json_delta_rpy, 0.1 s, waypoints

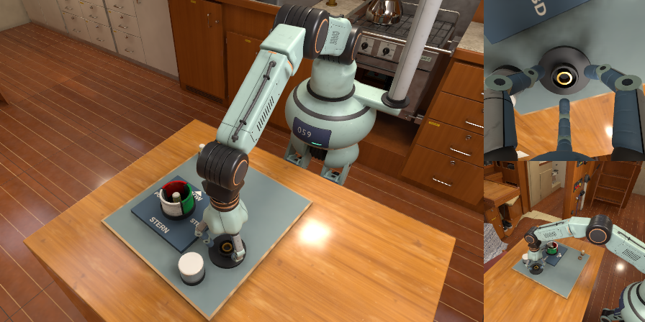R 646 62 53, 0 0 -100, -59 81 0, 62, tips 0 -39 147, 34 20 147, -34 20 147. Base. Camera 974 342 713, -59 -43 -68, -59 81 0

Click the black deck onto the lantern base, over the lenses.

{"arm": {"position": {"x": -0.2, "y": -0.2, "z": -12.4}, "grip": 0.37, "thumb": {"thumb_x": 0.0, "thumb_y": 5.9, "thumb_z": 0.0}, "index": {"index_x": -4.0, "index_y": -2.0, "index_z": 0.0}, "middle": {"middle_x": 4.9, "middle_y": -3.0, "middle_z": 0.0}}, "base": {"forward": 0.0, "left": 0.1, "turn_left": 0.0}}
